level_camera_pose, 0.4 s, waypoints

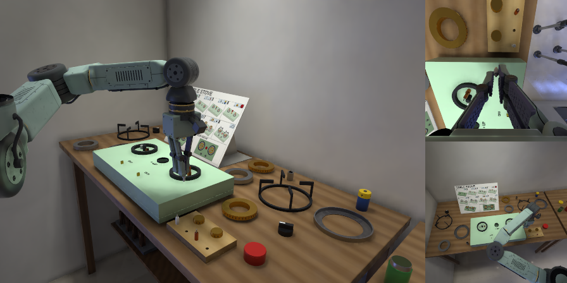R -72 300 690, 0 100 0, -76 0 -65, 8. Base. Camera 445, 1 31 95, 100 -3 0
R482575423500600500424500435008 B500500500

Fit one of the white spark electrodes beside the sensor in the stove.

R478575448500600500414500449006
